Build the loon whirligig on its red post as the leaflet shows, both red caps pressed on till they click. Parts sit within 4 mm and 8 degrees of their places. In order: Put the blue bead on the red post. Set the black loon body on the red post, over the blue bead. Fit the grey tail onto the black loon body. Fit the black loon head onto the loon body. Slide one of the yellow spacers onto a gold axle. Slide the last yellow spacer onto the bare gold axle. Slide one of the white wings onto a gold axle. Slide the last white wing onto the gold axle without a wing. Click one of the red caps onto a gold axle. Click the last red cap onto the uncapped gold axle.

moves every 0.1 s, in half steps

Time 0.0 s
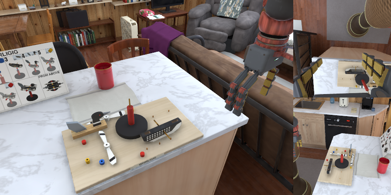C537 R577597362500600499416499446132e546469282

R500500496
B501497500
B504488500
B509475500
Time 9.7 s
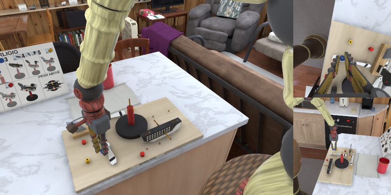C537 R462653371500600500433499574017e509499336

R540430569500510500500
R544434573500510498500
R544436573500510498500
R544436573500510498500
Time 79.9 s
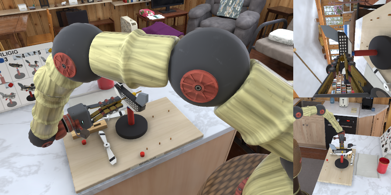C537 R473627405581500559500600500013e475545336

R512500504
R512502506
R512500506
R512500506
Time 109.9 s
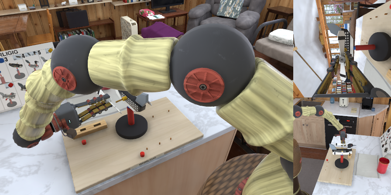C537 R463624402580500560500600500021e475549332

R512508496
R512506498
R512508498
R512506498
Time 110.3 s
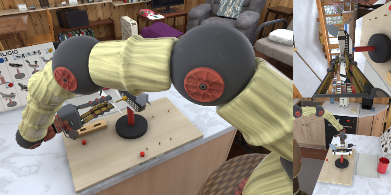C537 R465625402580500560500600500021e476549332

R512508496500502500500
R512506496
R512508496
R512506498
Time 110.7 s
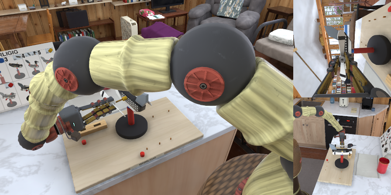C537 R467627402581500559500600500021e476550332

R512506498500502502500
R514504500
R514504504
R512502506
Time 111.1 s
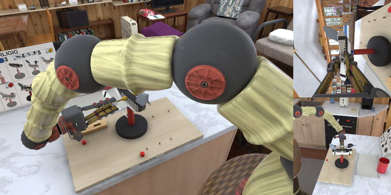C537 R469627402581500558500600500021e476549333

R512502506
R512500504
R512500504
R512500506
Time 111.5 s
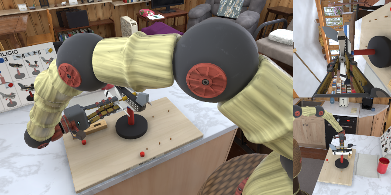C537 R470627403581500558500600500021e477549334

R512500506
R512500506
R512500506
R514500506
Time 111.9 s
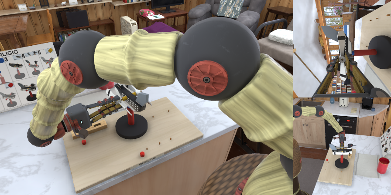C537 R472627405581500558500600500021e478548335

R514502504
R512502504
R510502504
R508500502
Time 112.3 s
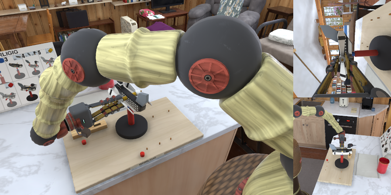C537 R474627406581500558500600500021e479547336

hold
hold
hold
R504502500500500500518
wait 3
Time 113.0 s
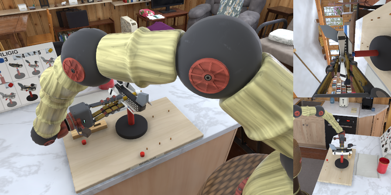C537 R474627406581500558500600500021e479547336

hold
hold
hold
R502500498
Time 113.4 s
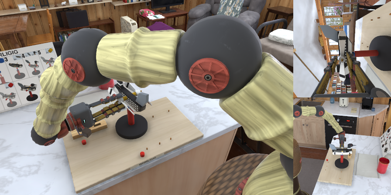C537 R474628406581500558500600500038e479547336

hold
hold
R492500492
R471500475
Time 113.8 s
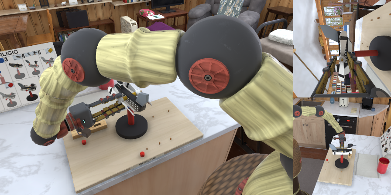C537 R473627406581500558500600500039e478547336

R455504465496500506492
R449514465488500518500
R455520475481500528500
R468524485477500531500
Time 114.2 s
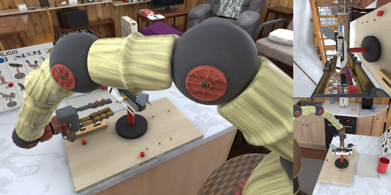C537 R463630399581513558490599493035e476546331

R476524493475500531500
R480526494475500533500
R478528493477500533500
R478526491477500533500
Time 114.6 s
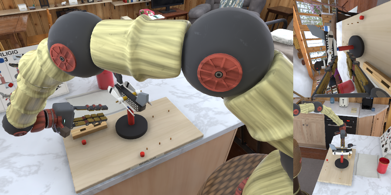C537 R458635398575540553468592477031e478537330

R478526491475498533500
R478524493475498533500
R478526493475500533500
R476526493475500533500
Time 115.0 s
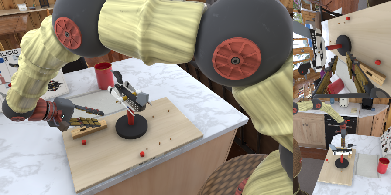C537 R452641396562564545448577462031e483529332

R476526493475500533500
R478526493475500533500
R478524491475500533500
R478524491475500533500
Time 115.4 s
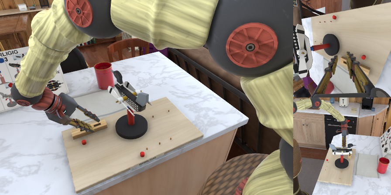C537 R447646395545583532433555451031e488522335

R476524491477500533500
R476524493477500533500
R478524491475498533500
R478526491475498531500
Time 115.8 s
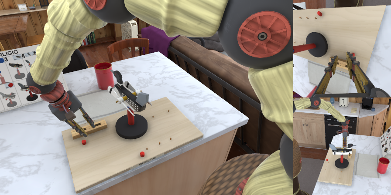C537 R441651393524595518423530444031e494517339

R480524492477500529500
R482520494479500528500
R486514496483500524500
R492510496488500516500
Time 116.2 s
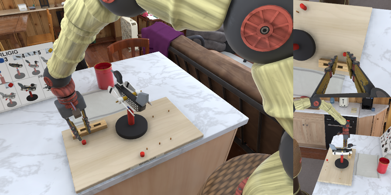C537 R437655392505600504419507441031e498517344

R496508496494500510500
R498506496496500506500
hold
R504502498498500502500
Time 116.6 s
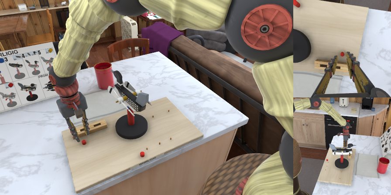C537 R436656392500600501419501441031e499517345

hold
hold
hold
R502516498
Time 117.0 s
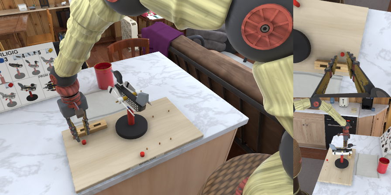C537 R436656392500600500419500441031e499517345

R502532498
R502544498
R502540500
R502534498
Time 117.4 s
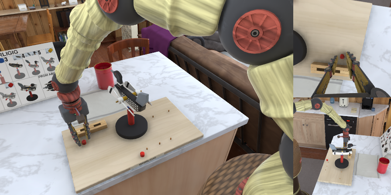C537 R436664392500600500419500441031e497522347

R504524498
R504512498
hold
hold
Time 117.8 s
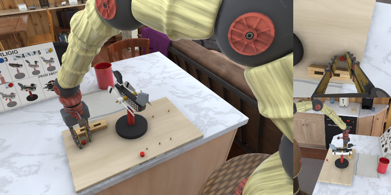C537 R436667392500600500419500441031e496524347

R502500500500500500469
hold
hold
hold
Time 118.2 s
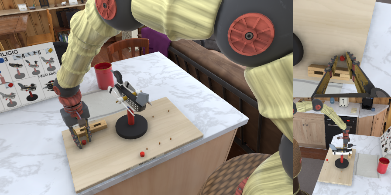C537 R436667392500600500419500441031e496524347

hold
hold
hold
hold
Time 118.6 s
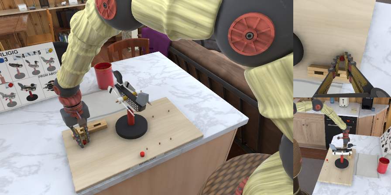C537 R436667392500600500419500441016e496524347

hold
hold
hold
hold
R504476500
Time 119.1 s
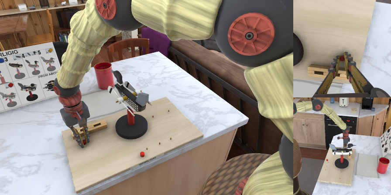C537 R436667392500600500419500441016e496524347

R506450500502500498500
R518424504508500492500
R536416505512500482500
R548412509517500474500
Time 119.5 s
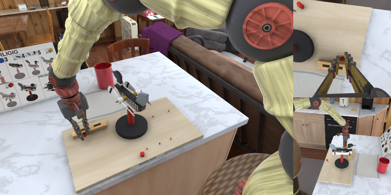C537 R439654392505600505419507441016e499514343

R552416513521502468500
R550428515523502467500
R546438513525500467500
R540450511523500467500
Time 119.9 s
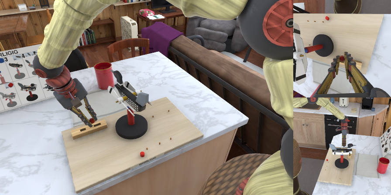C537 R449638395526595519423532444016e500507337

R534462509523500469500
R526476507523502469500
R518484504525500467500
R514490504525500467500
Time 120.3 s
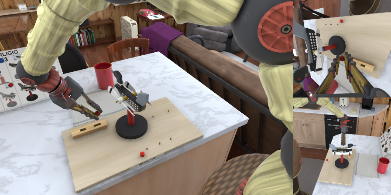C537 R454632396546583533433556452016e495510334

R512496504525500469500
R512498502523500469500
R512498502523500469500
R512496502523500469500
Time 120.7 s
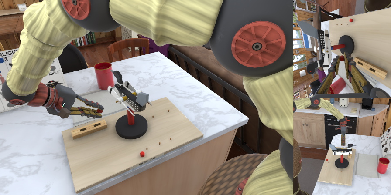C537 R455631397563564545448577462016e486520331

R512496502525500469500
R512496502525500469500
R512498502523500469500
R510496502523500469500
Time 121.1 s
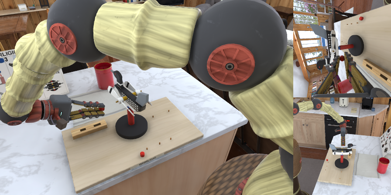C537 R457629398574541553467591476016e479533330

R512496502523500471500
R512496502523500471500
R514496502523500471500
R516498504521500472500
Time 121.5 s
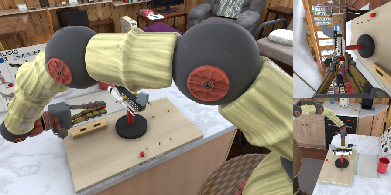C537 R458628399580516557487599491016e475546330

R520498506519500476500
R522500511512500484500
R524500513
R520500510502500498500
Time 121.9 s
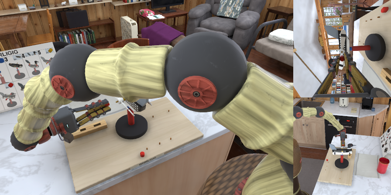C537 R462628401581501558499600500016e474552332

R514500506
R508502504500500498500
hold
R504502500
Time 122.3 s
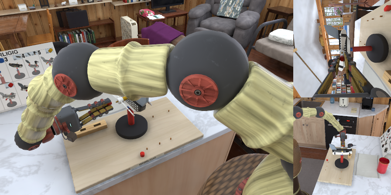C537 R463628402581500558500600500016e474553333

hold
hold
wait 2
R508500498
R512500498
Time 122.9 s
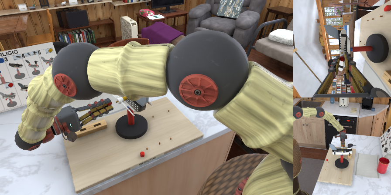C537 R463628402581500558500600500016e474552333

R516500498
R516500498
R516500498
R516500498
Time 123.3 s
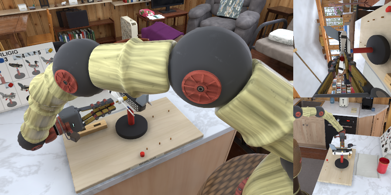C537 R466628401581500558500600500016e475551333

R516500498
R514500500
R514500502
R512500504
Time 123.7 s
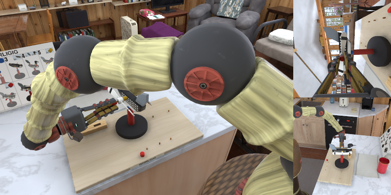C537 R469627402581500558500600500016e476549333

R512500506
R510502504
R508502502
R508502502
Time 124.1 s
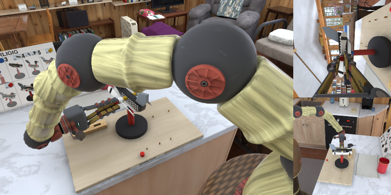C537 R470628403581500558500600500016e477549334

R508500502
R510500504
hold
hold
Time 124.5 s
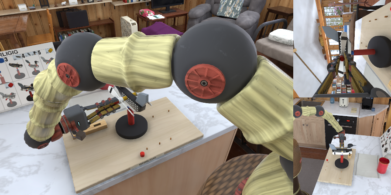C537 R470627403581500558500600500016e477548334

R504500500
hold
hold
hold
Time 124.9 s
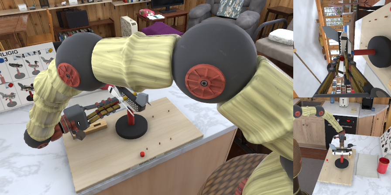C537 R470627403581500558500600500016e477548334

R504500498
hold
hold
hold
R504500500500500500517
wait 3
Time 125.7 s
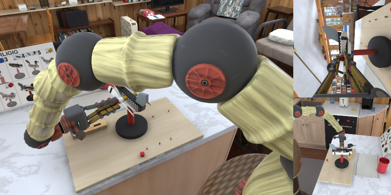C537 R470627403581500558500600500017e477548334

hold
hold
R502500498
R488502488
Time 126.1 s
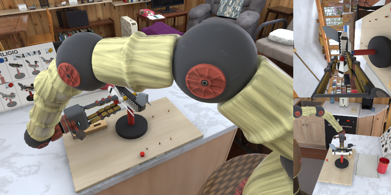C537 R470627403581500558500600500033e477548334

R471502473
R465508461498502508500
R475514455496506520500
R499520462491510530497
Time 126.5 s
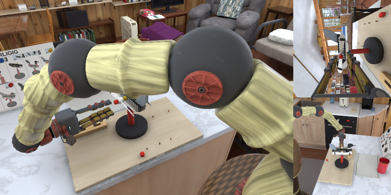C537 R464629396582506557494600498033e474549330

R521522470489510534500
R535524479487512536500
R537526479487512538500
R535524479487514538500
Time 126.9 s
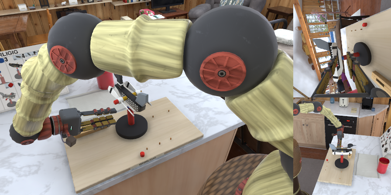C537 R469634391582530549470595492031e479537329

R533524479487514536500
R535524479487512536500
R534524481489512536500
R535522479489512538500
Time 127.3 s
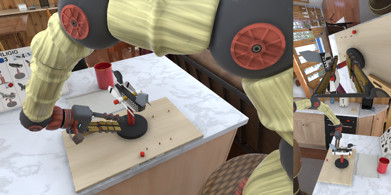C537 R475639387575554539446583489030e487524330

R534524481487514538500
R534524481487512536500
R534524481487512536500
R535522479487512536500
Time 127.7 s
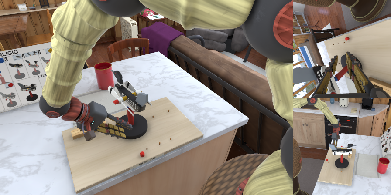C537 R482644382561574528426566488030e498512331

R535522479487512536500
R535524479487512536500
R532524481489512536500
R532522481489512536500
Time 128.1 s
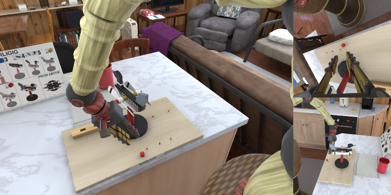C537 R488648378542589517411544491030e510502332

R535522479487512536500
R534522481487512536500
R534524481487512536500
R530522481489512534500
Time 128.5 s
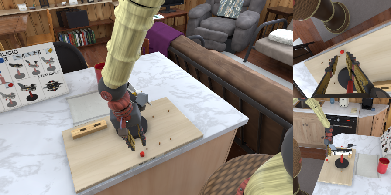C537 R494653374519598507402519496030e522496334

R528518483491510528500
R520512488493506522500
R514510492494504516500
R510508494496504510500
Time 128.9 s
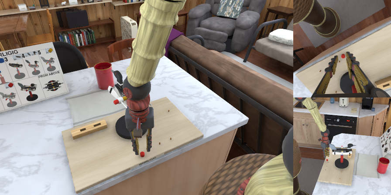C537 R498656371502600501400502501030e529494337

R508506496
R506502496500500502500
hold
hold
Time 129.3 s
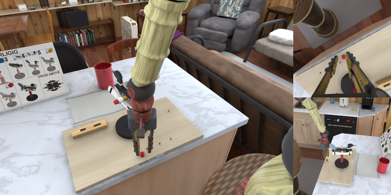C537 R499656371500600500400500502030e530494337

hold
R500516506
R498530512
R498542512
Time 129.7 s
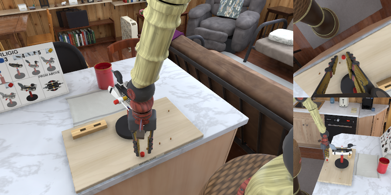C537 R499659372500600500400500502030e529497339

R496540512
R500536506
R500526504
R504514500
